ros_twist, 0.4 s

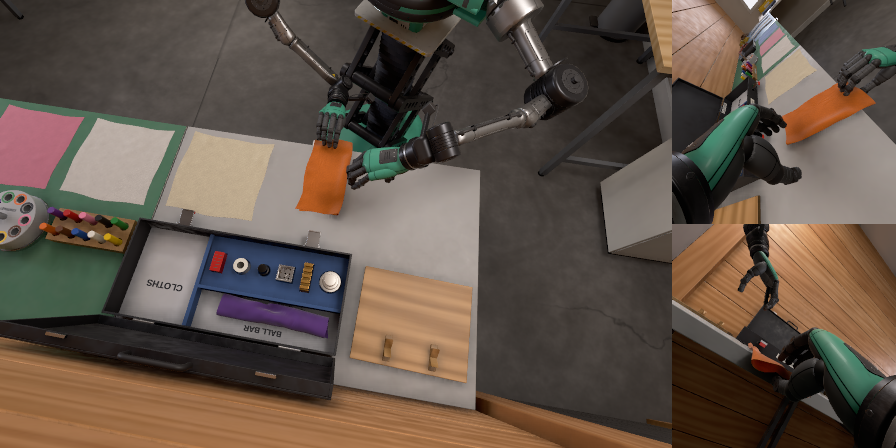R 435 68 803, 78 43 -46, 40 22 89, 27, tips 16 28 123, 21 69 125, 4 71 125, -12 69 122, -28 72 110. L 518 251 935, 6 -7 -100, -54 84 -9, 70, tips 14 -5 124, 21 -89 126, 4 -89 125, -12 -90 122, -27 -89 109. Base. Camera 899 424 1687, -28 -20 -94, -62 79 1

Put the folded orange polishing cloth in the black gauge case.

right_twist: {linear: {x: -0.009, y: -0.006, z: 0.007}, angular: {x: 0.00, y: 0.00, z: 0.00}}
right_gripper: {position: 0.020}
right_thumb: {thumb_x: 0.001, thumb_y: 0.021, thumb_z: -0.004}
right_index: {index_x: 0.000, index_y: -0.011, index_z: 0.000}
right_middle: {middle_x: 0.000, middle_y: -0.010, middle_z: 0.002}
right_ring: {ring_x: 0.000, ring_y: -0.015, ring_z: 0.000}
right_little: {little_x: -0.001, little_y: -0.019, little_z: 0.000}
left_twist: {linear: {x: 0.000, y: 0.000, z: 0.000}, angular: {x: 0.00, y: 0.00, z: 0.00}}
left_gripper: {position: 0.070}
left_thumb: {thumb_x: 0.000, thumb_y: 0.000, thumb_z: 0.000}
left_index: {index_x: 0.000, index_y: 0.000, index_z: 0.000}
left_middle: {middle_x: 0.000, middle_y: 0.000, middle_z: 0.000}
left_ring: {ring_x: 0.000, ring_y: 0.000, ring_z: 0.000}
left_little: {little_x: 0.000, little_y: 0.000, little_z: 0.000}
cmd_vel: {linear: {x: 0.000, y: 0.000}, angular: {z: 0.000}}
